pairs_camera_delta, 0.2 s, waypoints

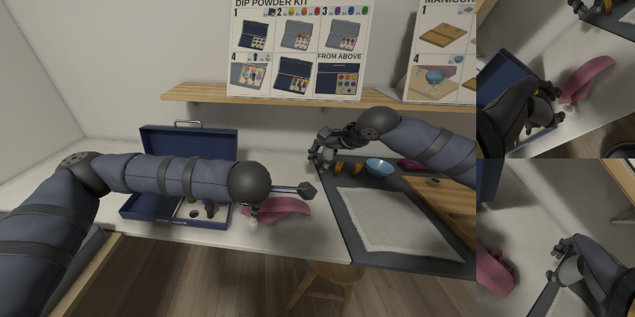R 265 22 553, 0 81 59, -16 -58 80, 34, tips 15 23 124, 24 71 125, 6 71 125, -10 40 66, -22 39 60. L 47 135 469, 0 80 60, -13 59 -80, 31, tips 15 -23 125, 24 -70 126, 6 -70 125, -10 -40 66, -22 -39 60. Base. Head -4 36. Camera 497, 0 -81 -59

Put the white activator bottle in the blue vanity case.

R: position x=+0 y=+0 z=+0 grip=-1 thumb thumb_x=+0 thumb_y=+0 thumb_z=+0 index index_x=+0 index_y=+0 index_z=+0 middle middle_x=+0 middle_y=+0 middle_z=+0 ring ring_x=+0 ring_y=+0 ring_z=+0 little little_x=+0 little_y=+0 little_z=+0 | L: position x=+0 y=+15 z=+11 rotation rx=-0.1 ry=+0.0 rz=+0.0 grip=-4 thumb thumb_x=+0 thumb_y=-2 thumb_z=+0 index index_x=+0 index_y=+1 index_z=+0 middle middle_x=+0 middle_y=+1 middle_z=+0 ring ring_x=+0 ring_y=+0 ring_z=+0 little little_x=+0 little_y=+0 little_z=+0 | base forward=+0 left=+0 turn_left=+0.0
